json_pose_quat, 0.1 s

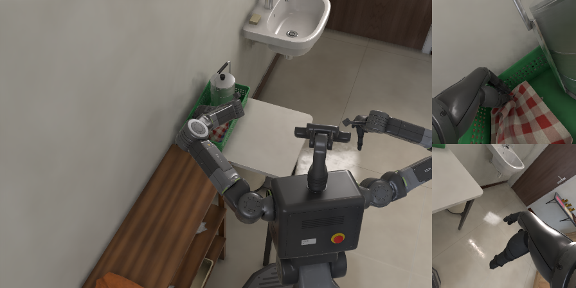R 387 -275 151, 0 0 -100, 98 -19 0, 96, tips 15 -12 123, 24 106 124, 7 106 126, -10 40 66, -21 39 60. L 650 327 53, 16 28 -95, -47 -82 -32, 0, tips 15 -39 125, 24 -50 126, 6 -52 126, -10 -42 61, -21 -40 55. Base. Camera -883 466 1656, 65 -9 -75, -14 -99 -1
{"right": {"position": [0.387, -0.275, 0.151], "rotation": [0.001, 0.770, 0.638, 0.002], "gripper": 0.096, "thumb": [0.015, -0.012, 0.123], "index": [0.024, 0.106, 0.124], "middle": [0.007, 0.106, 0.126], "ring": [-0.010, 0.040, 0.066], "little": [-0.021, 0.039, 0.060]}, "left": {"position": [0.650, 0.327, 0.053], "rotation": [0.159, -0.953, 0.253, -0.043], "gripper": 0.000, "thumb": [0.015, -0.039, 0.125], "index": [0.024, -0.050, 0.126], "middle": [0.006, -0.052, 0.126], "ring": [-0.010, -0.042, 0.061], "little": [-0.021, -0.040, 0.055]}, "base": [0.000, 0.000, 0.000]}

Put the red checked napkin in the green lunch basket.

{"right": {"position": [0.386, -0.275, 0.151], "index": [0.024, 0.106, 0.125], "middle": [0.006, 0.106, 0.126], "ring": [-0.010, 0.040, 0.065]}, "left": {"position": [0.652, 0.330, 0.047], "rotation": [0.184, -0.949, 0.252, -0.048], "thumb": [0.015, -0.043, 0.124], "index": [0.023, -0.050, 0.126], "middle": [0.006, -0.052, 0.125], "ring": [-0.010, -0.041, 0.062], "little": [-0.021, -0.040, 0.056]}}
